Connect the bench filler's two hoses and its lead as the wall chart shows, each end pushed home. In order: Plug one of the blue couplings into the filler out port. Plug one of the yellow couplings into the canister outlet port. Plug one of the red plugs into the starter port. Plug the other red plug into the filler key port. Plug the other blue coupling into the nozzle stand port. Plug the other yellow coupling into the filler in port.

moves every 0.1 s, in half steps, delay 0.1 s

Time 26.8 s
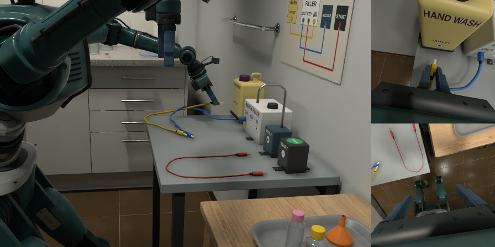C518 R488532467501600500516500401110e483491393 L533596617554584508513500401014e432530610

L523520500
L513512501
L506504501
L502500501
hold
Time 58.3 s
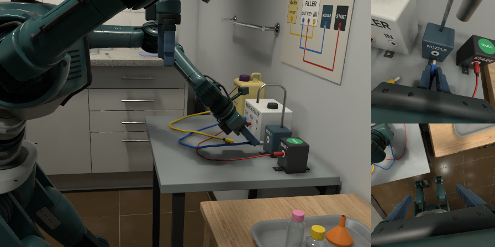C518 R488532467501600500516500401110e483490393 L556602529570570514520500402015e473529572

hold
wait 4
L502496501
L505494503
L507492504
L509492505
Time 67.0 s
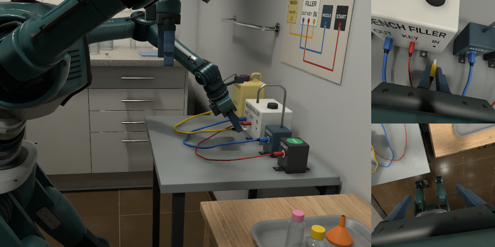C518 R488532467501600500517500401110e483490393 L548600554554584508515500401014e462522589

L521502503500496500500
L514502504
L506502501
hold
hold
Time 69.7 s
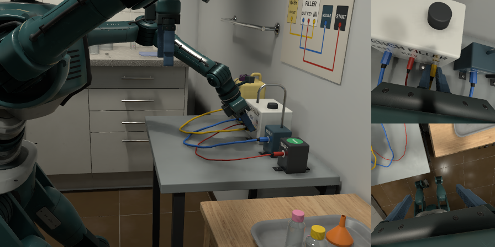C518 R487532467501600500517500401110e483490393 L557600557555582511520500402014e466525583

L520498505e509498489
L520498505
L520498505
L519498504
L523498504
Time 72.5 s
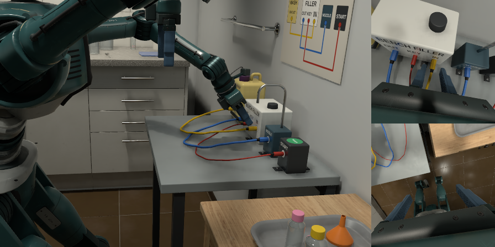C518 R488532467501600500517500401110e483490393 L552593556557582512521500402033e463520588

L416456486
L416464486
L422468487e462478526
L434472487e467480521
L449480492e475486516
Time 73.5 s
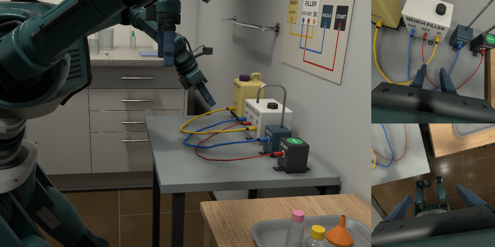C518 R488532467501600500516500401110e483490393 L523577550557581512521500402033e447510600

L500500500
hold
hold
hold
hold
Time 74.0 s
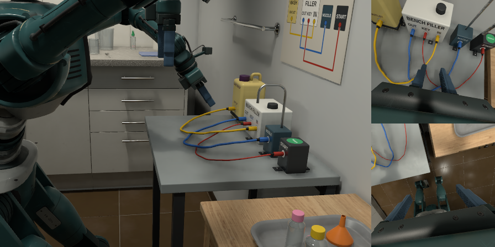C518 R488532467501600500516500401110e483490393 L522577550557581512521500402033e447510600

hold
hold
hold
hold
hold
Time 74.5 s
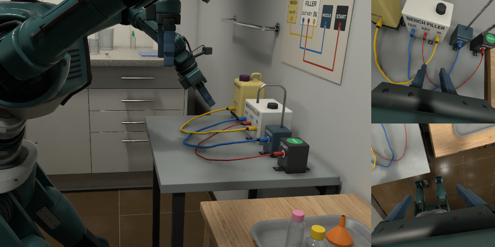C518 R488532467501600500516500401110e483490393 L522577550557581512521500402033e447510600

done
